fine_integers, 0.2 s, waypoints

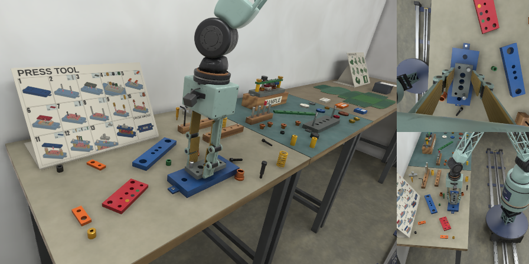R 687 30 907, 0 0 -100, 90 -44 0, 55. Base. Camera 491 623 1292, 31 -85 -42, -92 -38 10
68685,2971,90666,-26639,-16623,-79,5497,0,0,0

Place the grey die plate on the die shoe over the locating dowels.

68685,2971,89566,-26711,-16604,156,4465,-5,-10,-1
